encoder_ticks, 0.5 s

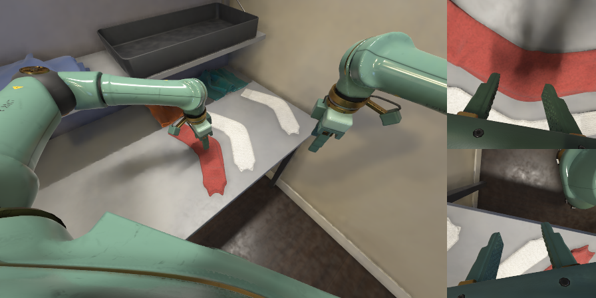R joints 96 34 -87 101 127 -113 22, 478 -137 215, 0 0 -100, -99 13 0, 50. L joints 85 45 -97 103 103 -90 47, 474 212 86, 4 -2 -100, 63 78 1, 55. Torso joints 335. Base. Head 17 54. Camera 137 21 561, 55 17 -81, 30 -95 0
3135,2432,1063,3197,3489,759,2296,50,3019,2563,947,3220,3223,1029,2586,55,335,0,0,2048,2245,2667

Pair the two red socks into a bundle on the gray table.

3135,2433,1063,3197,3489,759,2296,50,2952,2490,935,3136,3181,1063,2533,55,335,0,0,2048,2244,2667
